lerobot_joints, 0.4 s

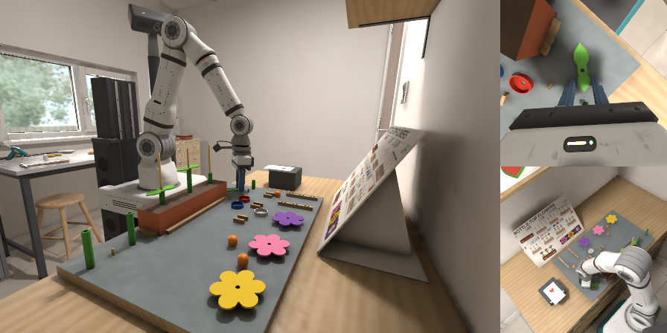R joints -11 12 137 -1 32 -27, 392 61 30, -2 -2 -100, -63 78 0, 31. Torso joints 397. Camera 748 -665 281, -39 90 -21, 91 40 2
{"j1.pos": -10.9, "j2.pos": 11.8, "j3.pos": 137.1, "j4.pos": -1.2, "j5.pos": 32.3, "j6.pos": -27.2, "grip.pos": 29, "t1.pos": 397.1}

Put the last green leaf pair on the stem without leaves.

{"j1.pos": -11.0, "j2.pos": 10.2, "j3.pos": 136.8, "j4.pos": -1.2, "j5.pos": 34.2, "j6.pos": -28.2, "grip.pos": 19, "t1.pos": 397.0}
